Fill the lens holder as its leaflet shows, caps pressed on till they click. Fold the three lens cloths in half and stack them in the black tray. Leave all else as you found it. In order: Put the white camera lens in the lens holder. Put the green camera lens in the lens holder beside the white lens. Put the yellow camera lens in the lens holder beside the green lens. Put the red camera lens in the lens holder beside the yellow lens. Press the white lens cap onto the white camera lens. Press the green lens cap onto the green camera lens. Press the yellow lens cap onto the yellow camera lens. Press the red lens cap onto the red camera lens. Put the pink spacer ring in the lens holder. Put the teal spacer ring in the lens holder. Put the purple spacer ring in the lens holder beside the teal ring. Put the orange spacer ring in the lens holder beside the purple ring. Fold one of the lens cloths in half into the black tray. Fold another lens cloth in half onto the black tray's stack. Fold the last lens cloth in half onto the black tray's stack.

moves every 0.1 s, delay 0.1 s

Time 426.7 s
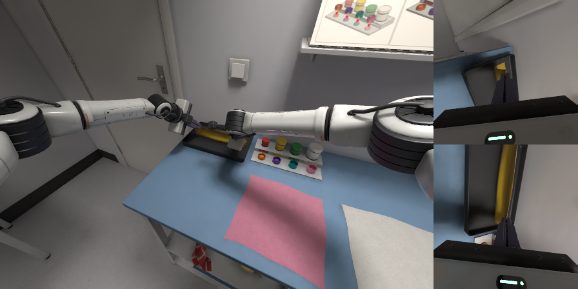C540 R529608383520570569528429564002e569536290 L481608404536570562528428564002e414542303 E508540

R496512490 L496512490
R496511491498500501500 L496512491498500501500
R496511492 L496511491
R496511492498500501500 L496510492498500501500
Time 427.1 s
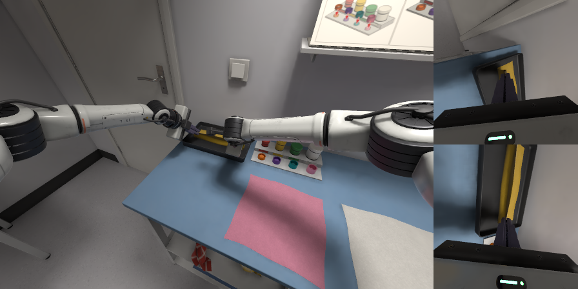C540 R527614379519572566529431566002e569538290 L479614399535572560528431567002e411543302 E508540

R496510492 L497510493
R497509493499500500500 L497509493
R498507494499500500500 L497507494499500500500
R498505496 L498505496
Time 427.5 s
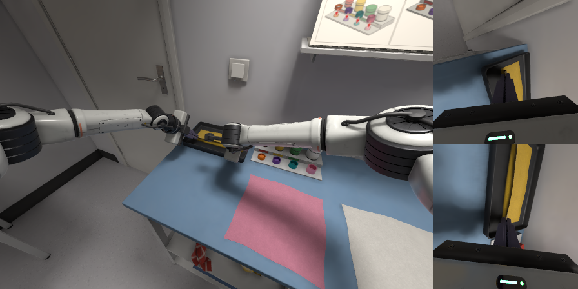C540 R526617375519574565529433568002e569539290 L477617396535573558529432568002e410544301 E508540

R500503498499500500500 L500503498499500501500
hold
hold
hold
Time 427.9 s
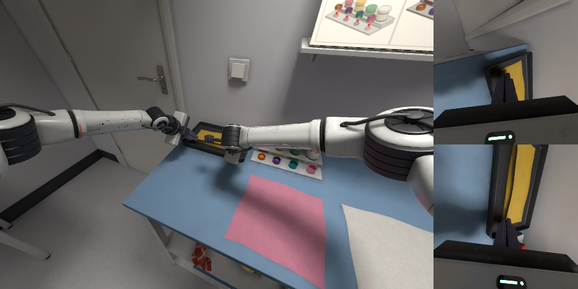C540 R526618375519574564529433568002e569540290 L477618396534574558530433568002e410544301 E508540

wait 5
R499500499499500501500 L499501498499500500500
R498501497497500502500 L498501497497500501500
R498501496496500502500 L498501496496500502500
R498502496496500501500 L499501496496500502500
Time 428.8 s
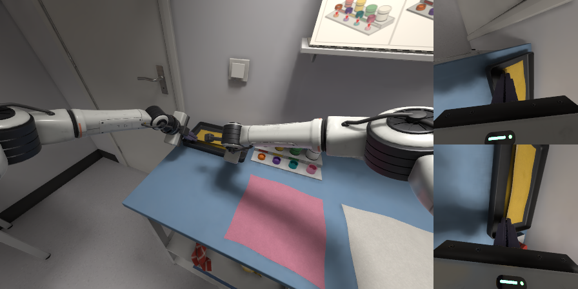C540 R525618374517577562531436571002e570539290 L477618395533577555530436571002e410543301 E508540

R499502496496500501500 L499501496496500501500
R498501497497500501500 L499500497497500501500
hold
R500500499 L500500500
